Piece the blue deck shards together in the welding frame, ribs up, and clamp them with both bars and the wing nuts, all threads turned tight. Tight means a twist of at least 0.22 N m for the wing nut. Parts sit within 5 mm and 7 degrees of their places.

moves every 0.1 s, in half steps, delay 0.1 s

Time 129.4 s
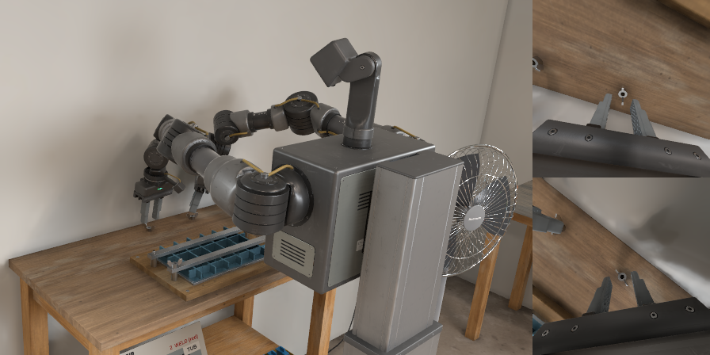C520 R455694708471596498492500600034e534607696 L426694681488599509438500421034e456614618

R498514499 L499514497
R497522501 L499524497
R499530502 L500530500
R499530502 L499532502
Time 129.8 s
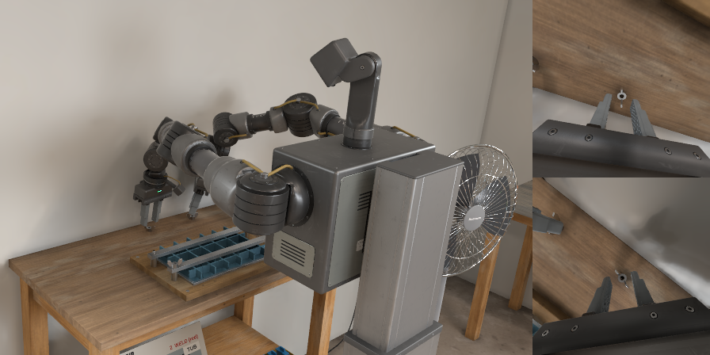C520 R455696708471596498492500600034e533609696 L426696681488599509439500421034e456615618

R500524500 L500524500
R501514498500500500466 L500514500500500500466
hold
hold
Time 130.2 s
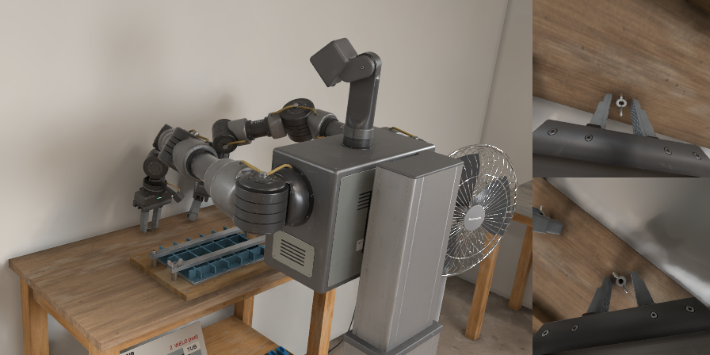C520 R455701709471596498492500600032e532612695 L426701681488599509439500421034e458619619

R500500500
hold
hold
R501498498500498500500 L501498498
R505488496500494500500 L501490494500504500500
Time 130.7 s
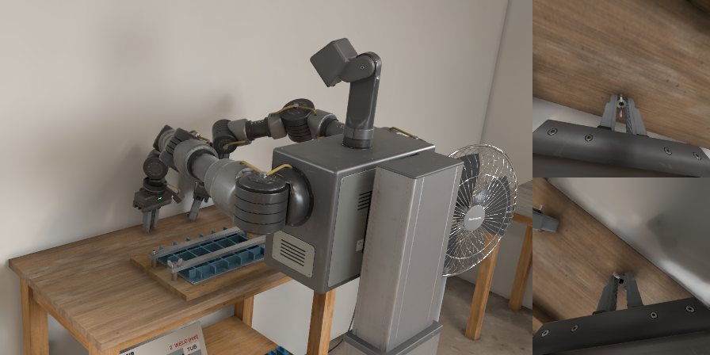C520 R455701709471596498492500600015e532612695 L426701681488599509439500421016e458619619

R512476491500488500500 L502476485500512500500
R532454476502474497500e528448520 L508456461498528499500
R550436459503456495500e537426523 L514434439497544498500
R569428442502442492500e548414525 L519426417497560498500
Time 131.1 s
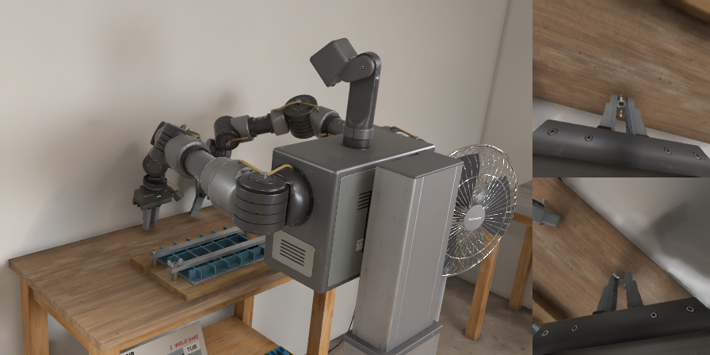C520 R457697707472596496484499599015e535608697 L427698678489599509433500426016e450614614

R590436426501428494500e557414525 L524434392495572497500
R606450417499420493500 L530450373496582495500
R619470411497412496500 L532470357496590495500
R619488406495408497500 L533488351497594496500
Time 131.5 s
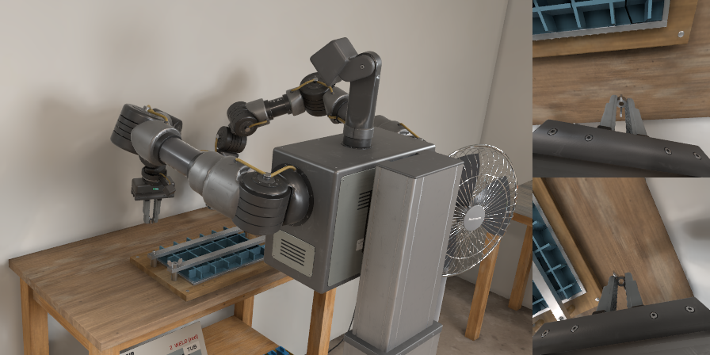C520 R473685694479597487443498582015e546592703 L431685660494599511407499463016e431599594

R614498411493410501500 L534498349500596496500
R598500424492420502500e537476512 L534502358502592497500
R568504449492444502500 L528502376504584497500
R536508472495468502500 L523506403504570497500
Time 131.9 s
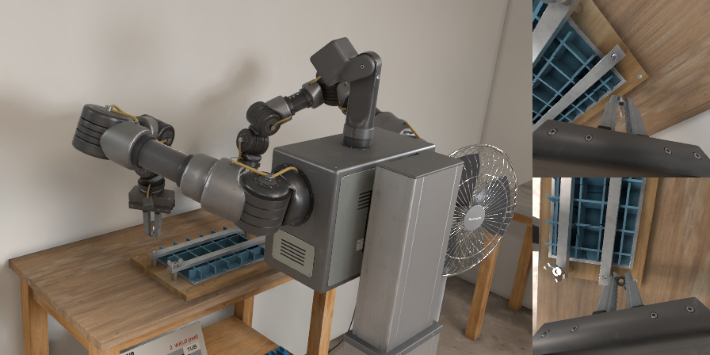C520 R494683677490596475407500538015e556585707 L437683632503599513403500524016e417595568

R513508489497486501500 L513508443501544498500
L506510473498522499500
hold
L501502498
